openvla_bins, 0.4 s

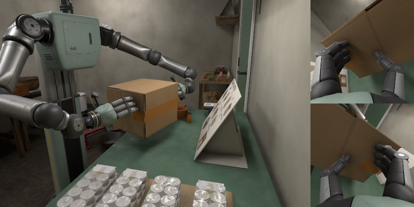R -114 21 817, 62 -22 75, 64 -41 -65, 59, tips 0 -40 145, 23 38 146, 0 37 146, -23 38 146. L 59 -43 1031, -61 23 -76, -65 41 64, 60, tips 0 40 145, 23 -39 147, 0 -39 147, -23 -38 147. Base. Camera 427, -3 -96 -26

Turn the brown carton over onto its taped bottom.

132 136 129 187 113 201 125 128 128 128 128 128 128 128 129 128 128 128 128 137 137 126 191 110 196 121 128 128 128 128 129 128 128 128 128 128 128 127 128 128 128
